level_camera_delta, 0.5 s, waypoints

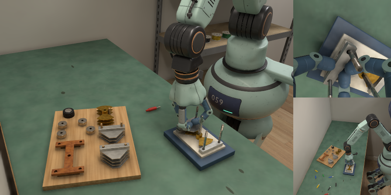R 135 454 610, 16 99 2, 52 -7 -85, 10, tips 0 -19 133, 10 7 130, -4 6 132. Base. Camera 497, 2 52 86, 100 -3 0

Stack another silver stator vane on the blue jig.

R499505500500500500501t500498500i501501500m499501500 B500500500
